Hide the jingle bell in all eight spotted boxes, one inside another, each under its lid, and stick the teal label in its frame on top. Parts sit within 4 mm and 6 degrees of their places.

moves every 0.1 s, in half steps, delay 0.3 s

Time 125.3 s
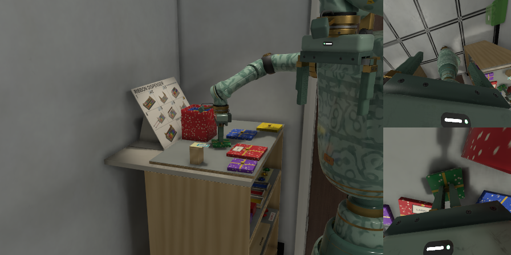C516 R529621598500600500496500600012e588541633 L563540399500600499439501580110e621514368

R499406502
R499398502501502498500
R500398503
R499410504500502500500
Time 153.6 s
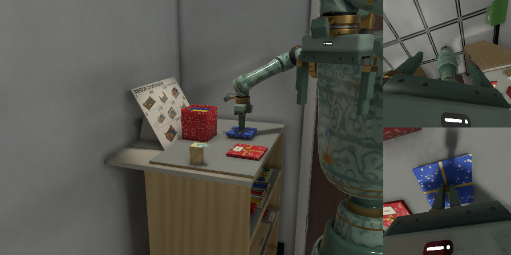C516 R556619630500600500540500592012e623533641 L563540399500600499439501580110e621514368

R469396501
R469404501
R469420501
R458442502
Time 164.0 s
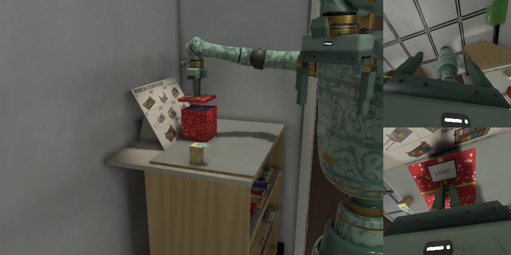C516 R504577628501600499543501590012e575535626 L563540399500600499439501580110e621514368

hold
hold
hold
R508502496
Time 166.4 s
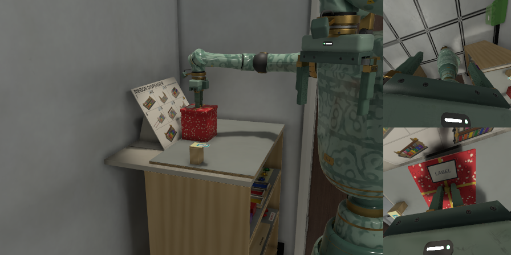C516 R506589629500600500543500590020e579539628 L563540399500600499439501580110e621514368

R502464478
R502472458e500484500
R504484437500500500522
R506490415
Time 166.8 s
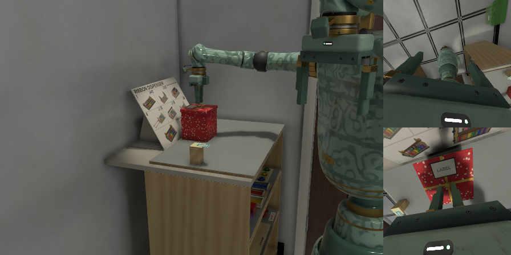C516 R506583628499600500543500590020e579538628 L563540399500600499439501580110e621514368

R507494401500498500500
R508498394
R508504391
R508510391
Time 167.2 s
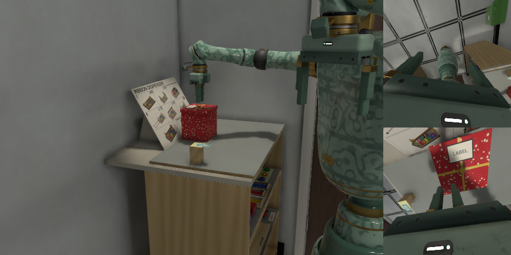C516 R507580613499600501543500590020e578535628 L563540399500600499439501580110e621514368

R506514393
R507518395498498499500
R507522395
R507528395
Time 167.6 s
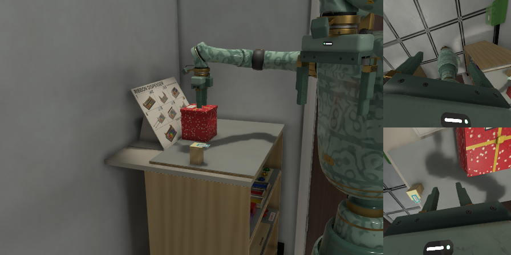C516 R509581590499600501543499590042e574535625 L563540399500600499439501580110e621514368

R505532397
R507534398
R506534405
R505534417
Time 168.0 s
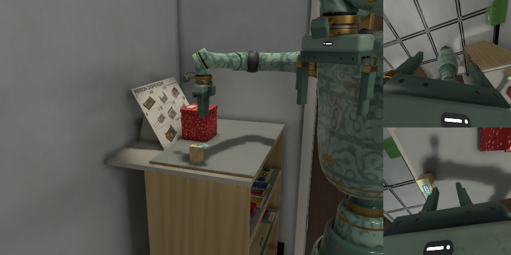C516 R510587568500600501542499591042e565537618 L563540399500600499439501580110e621514368

R504536437
R504542460
R502538481499498502500
R502530494
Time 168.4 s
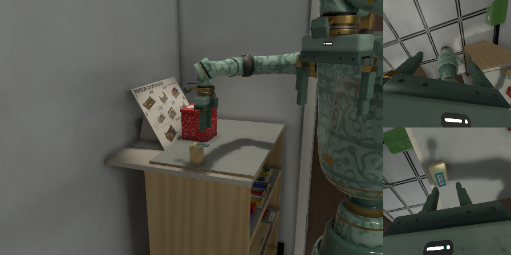C516 R511594549500600501542499591042e557540607 L563540399500600499439501580110e621514368

R500518500
hold
hold
hold
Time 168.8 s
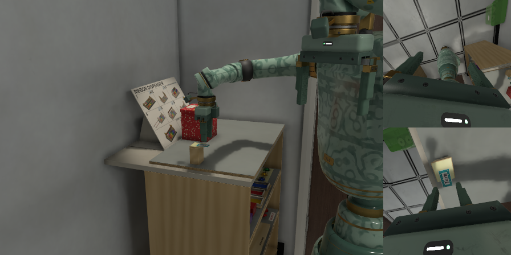C516 R512602545500600500541500591042e555544604 L563540399500600499439501580110e621514368

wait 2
R503504500
R504512498
R504522498500498500500
R504526498
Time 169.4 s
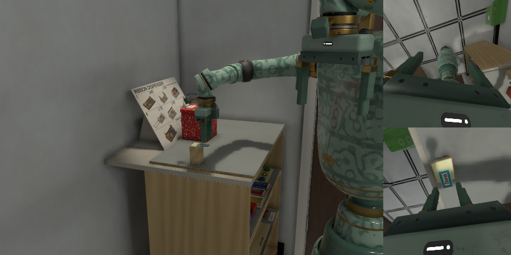C516 R512602545500600500541500591042e555545604 L563540399500600499439501580110e621514368

R503522500
R502514501
R502508501
hold
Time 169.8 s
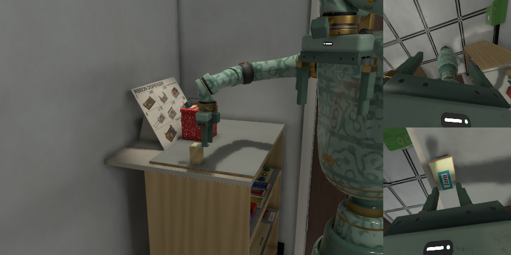C516 R512606544500600500540500592042e555547603 L563540399500600499439501580110e621514368

hold
R500498500500500500483
hold
hold
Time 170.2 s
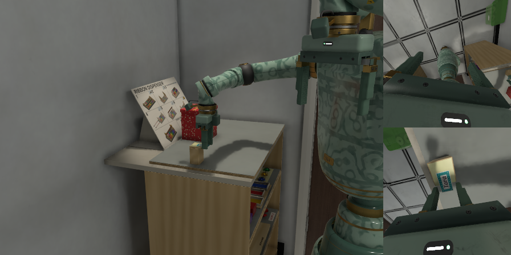C516 R512609545500600500540500592042e555548603 L563540399500600499439501580110e621514368

hold
R503498500500500500496
hold
R500500500
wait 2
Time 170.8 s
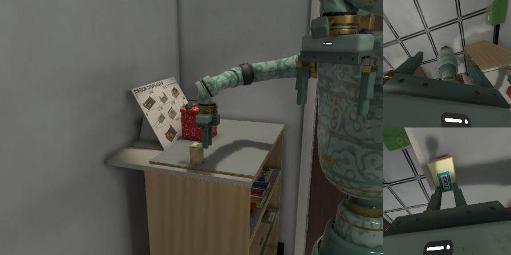C516 R512608545500600500540500592028e555548603 L563540399500600499439501580110e621514368

R502488501
R502476501
R499464507500504500500
R498458516500510500500
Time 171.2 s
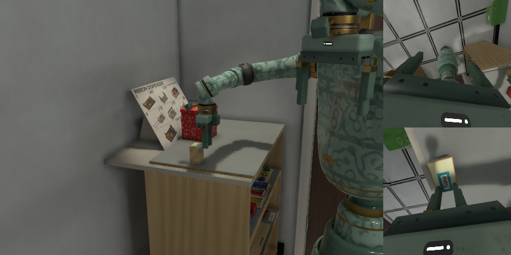C516 R512609544500600500540500592028e555548603 L563540399500600499439501580110e621514368

R495458532500518500500
R493464548500524500500
R491466562500532500500
R489464568498538499500
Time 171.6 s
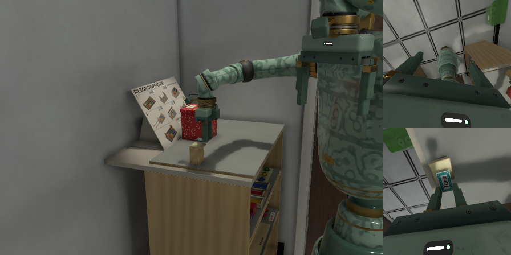C516 R512602546500600500543500590028e556544605 L563540399500600499439501580110e621514368

R490462571498540499500
R490464571500538500500
R488468570502538501500
R488470570500538500500
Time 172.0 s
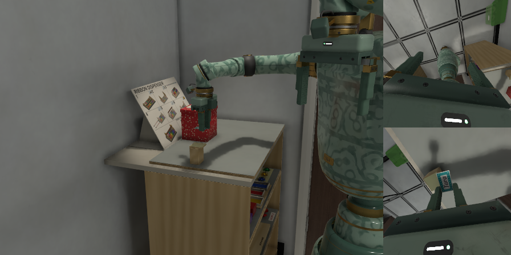C516 R510594558500600500562500578028e560539612 L563540399500600499439501580110e621514368

R487470571500540500500
R488472572500540500500
R488476572500538500500
R488478570500538500500
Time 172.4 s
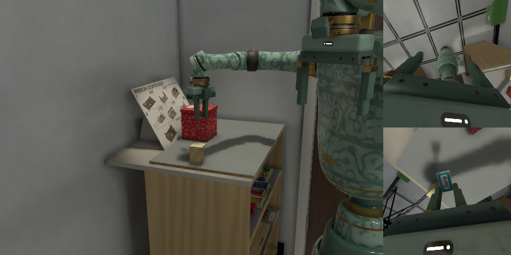C516 R507587573500600500582500558028e565535618 L563540399500600499439501580110e621514368

R488480570501538498500
R488482570502538501500
R487490571502538501500
R488496572500540500500
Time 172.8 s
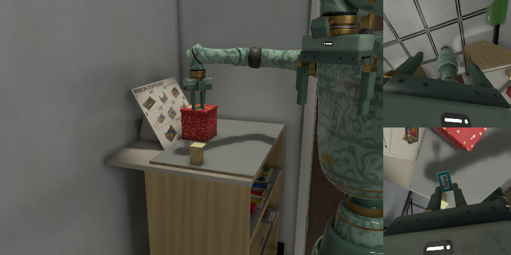C516 R504582588500600499595500532028e569532621 L563540399500600499439501580110e621514368

R488498572500540500500
R488500570502538501500
R488502570502538501500
R488504570500538500500
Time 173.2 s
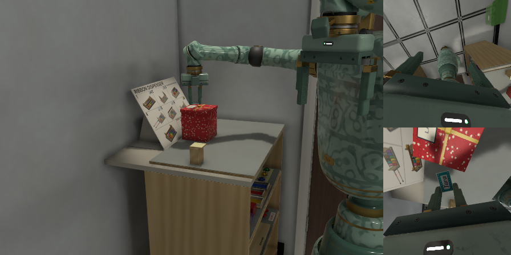C516 R501580603500600500600500504028e571531623 L563540399500600499439501580110e621514368

R489506565500536500500
R491508557502530501500
R492514542502524501500
R495520529502516501500
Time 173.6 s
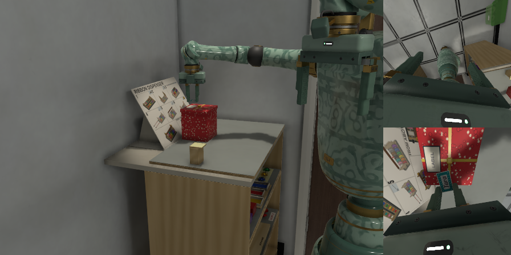C516 R498580618500600499597500475028e571531623 L563540399500600499439501580110e621514368

R498524516502508501500
R499522507
R500512500
R501504498500500500500
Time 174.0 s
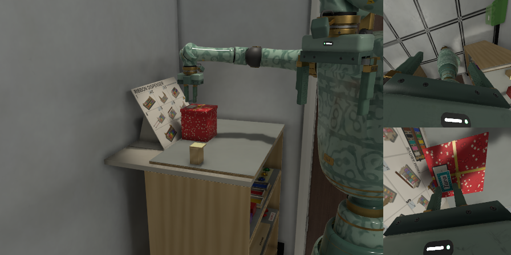C516 R496583628500600500591500458028e569532621 L563540399500600499439501580110e621514368

hold
hold
R498504503498500499500
R495510503497502500500
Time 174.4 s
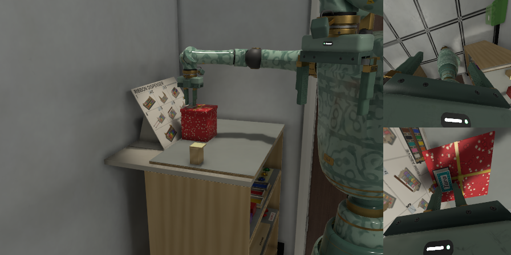C516 R496587629500600500590500457028e569533621 L563540399500600499439501580110e621514368

R496512502
R499512502
hold
R500502500
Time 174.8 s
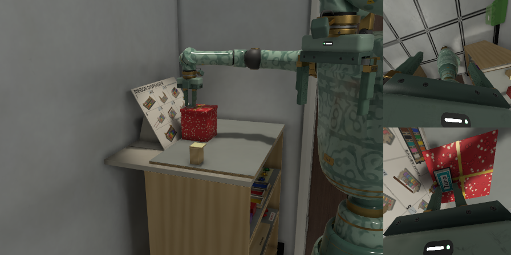C516 R496588629500600499590500456028e568534620 L563540399500600499439501580110e621514368

hold
hold
R500500500500500500510
R500500500500500500508
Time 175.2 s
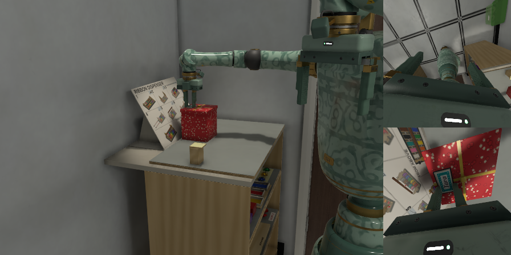C516 R495589629500600499590500456028e568535620 L563540399500600499439501580110e621514368

hold
hold
R500496500
R500490500
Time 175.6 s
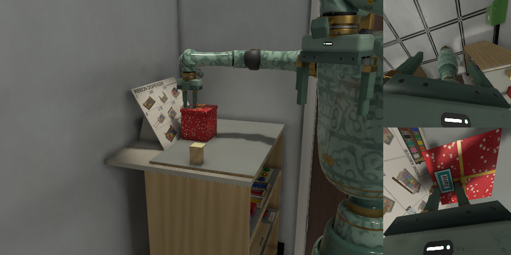C516 R495589629500600499590500456036e568534620 L563540399500600499439501580110e621514368

R502484504500500500464
R505484507
R507488511
R509494515
R508504516
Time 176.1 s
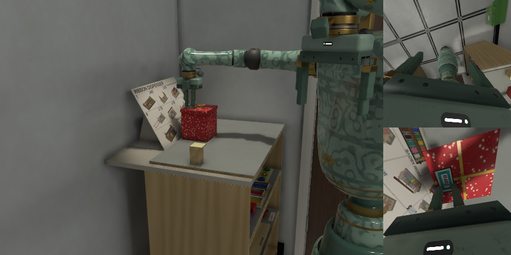C516 R495588629500600499590500456007e568534620 L563540399500600499439501580110e621514368

R506514512
R503518505
R502516501
R500514500
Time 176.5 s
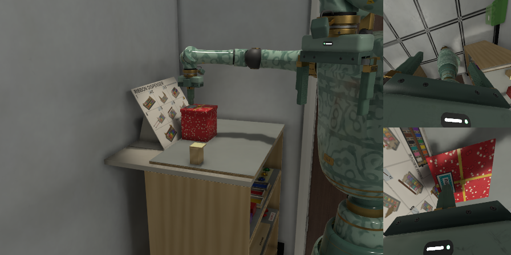C516 R497587632500600499590500456000e569534621 L563540399500600499439501580110e621514368

R500514500
hold
hold
hold
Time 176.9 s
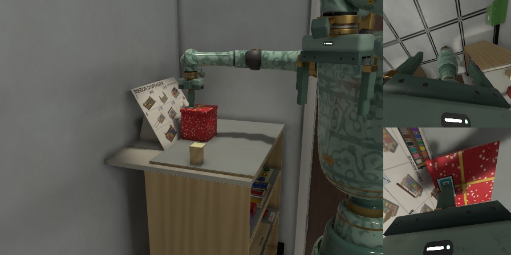C516 R497590633500600499590500456000e569535621 L563540399500600499439501580110e621514368

hold
R502504501
R503494500498500499540
R503476500497500500540
R505456497499500502540
R516448490500500500540
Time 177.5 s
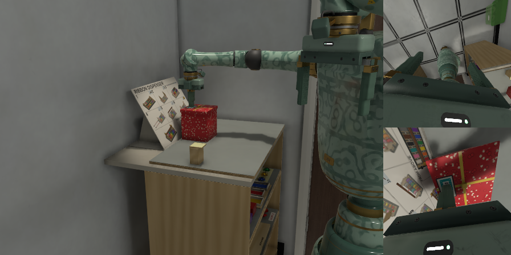C516 R497589633500600499590500456000e569535621 L563540399500600499439501580110e621514368

R527448483500500500540
R540452478500500500519
R552454473
R552458473
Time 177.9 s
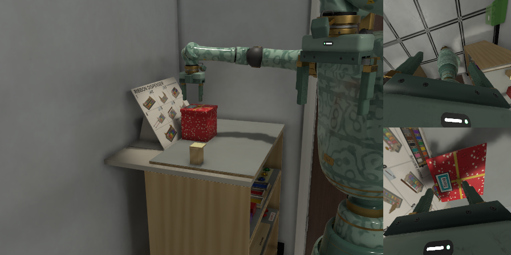C516 R499581631500600499590500456082e571532623 L563540399500600499439501580110e621514368

R544466474
R531476481
R519486489
R509492495
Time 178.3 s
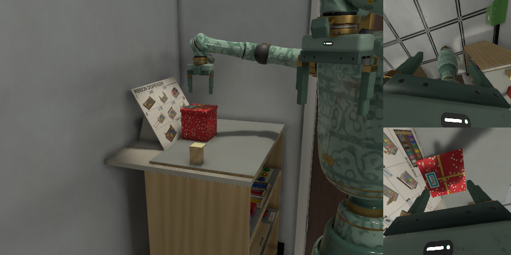C516 R509571626499600499590501456090e580529629 L563540399500600499439501580110e621514368

R504498498
hold
hold
hold
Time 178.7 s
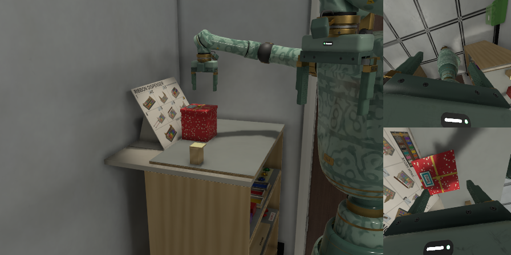C516 R512569624500600499590500456090e584529631 L563540399500600499439501580110e621514368

hold
hold
hold
hold
